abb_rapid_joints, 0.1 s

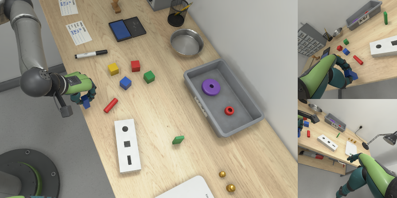R joints 76 23 -58 111 56 -96 48, 513 0 236, 0 0 -100, 90 43 0, 96, tips 15 -12 123, 24 105 124, 6 106 125, -10 40 66, -21 39 60. L joints 56 62 -60 121 -139 108 -79, 482 351 90, -2 0 -100, -56 -83 1, 15, tips 15 -30 124, 24 -59 126, 6 -61 125, -10 -40 58, -21 -40 52. Camera 720 47 814, -4 46 -89, 96 26 10
T_ROB_R: MoveAbsJ [76.2,22.6,-58.2,110.6,55.7,-96.1,48.2], vmax, fine, tool0;
T_ROB_R: g_MoveTo 96.0;
T_ROB_R: Set_thumb [15.0,-12.3,123.0];
T_ROB_R: Set_index [23.7,105.4,124.4];
T_ROB_R: Set_middle [6.0,106.3,125.3];
T_ROB_R: Set_ring [-10.0,39.7,66.0];
T_ROB_R: Set_little [-21.4,38.8,59.7];
T_ROB_L: MoveAbsJ [56.4,62.1,-60.1,120.8,-138.9,107.9,-78.6], vmax, fine, tool0;
T_ROB_L: g_MoveTo 14.8;
T_ROB_L: Set_thumb [14.8,-30.2,124.5];
T_ROB_L: Set_index [23.9,-59.2,126.0];
T_ROB_L: Set_middle [6.4,-60.7,125.4];
T_ROB_L: Set_ring [-9.6,-40.2,57.7];
T_ROB_L: Set_little [-21.1,-40.0,52.3];

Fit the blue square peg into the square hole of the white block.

T_ROB_R: Set_thumb [14.9,-12.0,123.1];
T_ROB_R: Set_index [23.7,105.4,124.3];
T_ROB_R: Set_middle [5.4,106.3,125.3];
T_ROB_R: Set_ring [-10.1,39.9,66.7];
T_ROB_R: Set_little [-20.6,39.0,59.5];
T_ROB_L: MoveAbsJ [66.9,59.6,-64.4,116.6,-133.0,108.9,-84.1], vmax, fine, tool0;
T_ROB_L: g_MoveTo 0.5;
T_ROB_L: Set_thumb [16.8,-50.6,117.6];
T_ROB_L: Set_index [21.9,-48.3,122.3];
T_ROB_L: Set_middle [5.8,-51.9,121.9];
T_ROB_L: Set_ring [-10.4,-41.0,56.3];
T_ROB_L: Set_little [-21.1,-40.8,51.7];
